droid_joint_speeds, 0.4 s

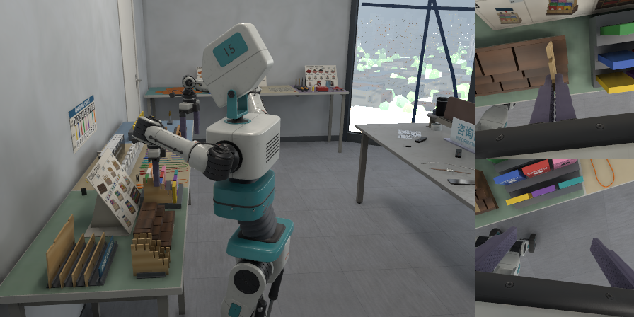R joints 129 60 -113 92 -71 101 -150, 450 -370 323, 0 0 -100, 0 -100 0, 128. L joints 105 -8 -110 64 113 -78 91, 480 -84 174, 0 0 -100, 42 -91 0, 4. Torso joints 392. Base. Camera -471 1466 864, 33 -89 -31, -94 -34 0

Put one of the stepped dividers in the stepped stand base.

[0.00, 0.00, 0.00, 0.00, 0.00, 0.00, 0.00, 0.00, -0.07, -0.01, -0.03, 0.00, -0.05, 0.05, 0.01, 1.00, 0.000, 0.000, 0.000, 0.000]
